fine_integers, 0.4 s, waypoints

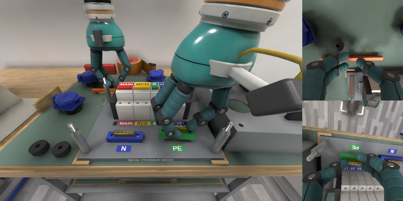R 325 -55 63, 4 12 -99, -20 97 11, 20, tips 0 -17 144, 12 15 145, -12 25 146. L 504 109 58, 0 0 -100, -7 -100 0, 14, tips 0 16 146, 12 -14 146, -12 -15 146. Base. Head 0 37. Camera 194 0 216, 80 0 -60, 0 -100 0
32496,-5541,6285,-3013,30718,1779,2019,0,-1735,14379,1151,1473,14544,-1152,2515,14617,50422,10914,5824,-31376,1175,-8,1350,0,1595,14551,1151,-1447,14623,-1152,-1483,14631,0,0,0,-15,6477

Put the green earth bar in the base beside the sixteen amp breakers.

32033,-5365,5562,-2993,30837,1534,677,0,-1390,14349,1152,1415,14553,-1152,1548,14582,50513,10923,5949,-31377,1174,-33,1371,0,1607,14550,1151,-1458,14618,-1151,-1441,14645,14,7,2,-24,6455
